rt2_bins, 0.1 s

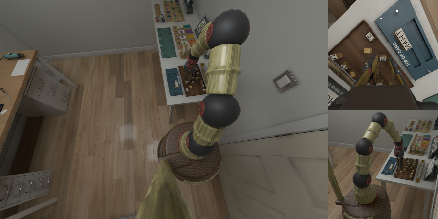R 571 -169 62, 0 0 -100, 64 77 0, 31. Base. Camera 33 175 869, 36 -9 -93, -25 -97 0

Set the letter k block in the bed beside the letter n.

0 128 128 125 128 128 128 195 128 128 128
